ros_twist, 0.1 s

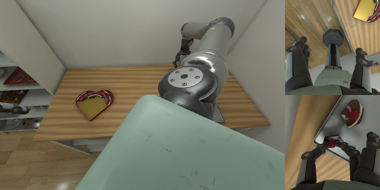R 183 -823 852, 0 1 -100, -95 31 1, 15, tips 0 -18 145, 23 91 138, 0 14 147, -23 92 138. L 408 47 1225, 0 0 -100, 0 -100 0, 126, tips 0 76 145, 23 -74 147, 0 -74 147, -23 -74 147. Base. Head -60 54. Camera 89 -67 1463, 29 -50 -82, -87 -50 0

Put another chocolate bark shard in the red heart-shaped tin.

right_twist: {linear: {x: 0.105, y: 0.147, z: 0.084}, angular: {x: 0.00, y: 0.00, z: -0.09}}
right_gripper: {position: 0.000}
right_thumb: {thumb_x: 0.000, thumb_y: 0.000, thumb_z: 0.000}
right_index: {index_x: 0.000, index_y: -0.010, index_z: 0.002}
right_middle: {middle_x: 0.000, middle_y: 0.000, middle_z: 0.000}
right_ring: {ring_x: 0.000, ring_y: 0.000, ring_z: 0.000}
left_twist: {linear: {x: 0.000, y: 0.000, z: 0.000}, angular: {x: 0.00, y: 0.00, z: 0.00}}
left_gripper: {position: 0.126}
left_thumb: {thumb_x: 0.000, thumb_y: 0.000, thumb_z: 0.000}
left_index: {index_x: 0.000, index_y: 0.000, index_z: 0.000}
left_middle: {middle_x: 0.000, middle_y: 0.000, middle_z: 0.000}
left_ring: {ring_x: 0.000, ring_y: 0.000, ring_z: 0.000}
cmd_vel: {linear: {x: 0.000, y: 0.000}, angular: {z: 0.00}}
head: {pan: 0.00, tilt: 0.00}
